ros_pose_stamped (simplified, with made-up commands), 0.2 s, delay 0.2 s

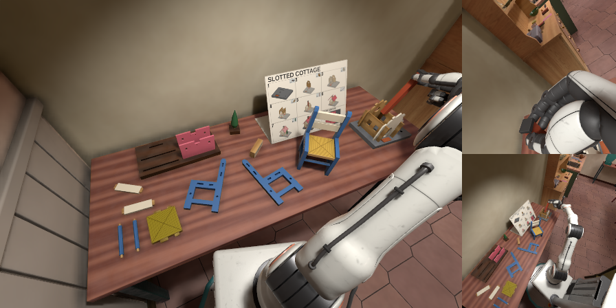R 624 -612 317, 93 21 -31, 11 -95 -29, 14, tips 22 47 177, 34 81 178, 9 83 178, -14 61 79, -31 59 72. Base. Camera 17 146 726, 63 -6 -78, -10 -99 0
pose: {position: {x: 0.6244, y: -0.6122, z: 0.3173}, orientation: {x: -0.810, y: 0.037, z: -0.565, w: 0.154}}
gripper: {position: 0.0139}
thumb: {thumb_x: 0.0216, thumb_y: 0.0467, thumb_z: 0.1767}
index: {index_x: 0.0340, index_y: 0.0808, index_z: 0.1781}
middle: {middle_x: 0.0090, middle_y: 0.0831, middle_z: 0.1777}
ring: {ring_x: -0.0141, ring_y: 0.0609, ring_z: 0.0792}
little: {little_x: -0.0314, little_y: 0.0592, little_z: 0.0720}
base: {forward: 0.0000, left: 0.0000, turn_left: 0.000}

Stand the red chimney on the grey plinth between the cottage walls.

pose: {position: {x: 0.6360, y: -0.6213, z: 0.2916}, orientation: {x: -0.804, y: -0.073, z: -0.583, w: 0.084}}
gripper: {position: 0.0000}
thumb: {thumb_x: 0.0256, thumb_y: 0.0846, thumb_z: 0.1617}
index: {index_x: 0.0307, index_y: 0.0641, index_z: 0.1712}
middle: {middle_x: 0.0076, middle_y: 0.0643, middle_z: 0.1680}
ring: {ring_x: -0.0142, ring_y: 0.0607, ring_z: 0.0793}
little: {little_x: -0.0303, little_y: 0.0592, little_z: 0.0726}
base: {forward: 0.0000, left: -0.0001, turn_left: 0.000}
